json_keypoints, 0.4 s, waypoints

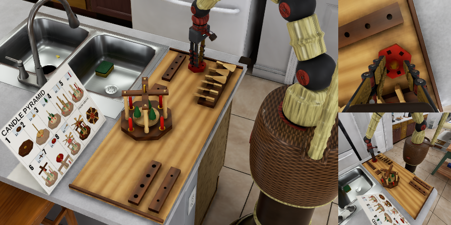R 545 -391 57, 0 1 -100, -38 -92 -1, 38. Base. Camera 94 1247 1385, 24 -67 -70, -94 -34 0
{"arm": {"points": [544.9, -392.2, 177.5, 556.5, -364.4, 57.7, 534.3, -418.2, 57.2]}, "base": [0.0, 0.0, 0.000]}

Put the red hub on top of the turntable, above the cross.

{"arm": {"points": [544.2, -391.5, 171.3, 555.9, -364.0, 51.5, 533.7, -417.8, 51.1]}}
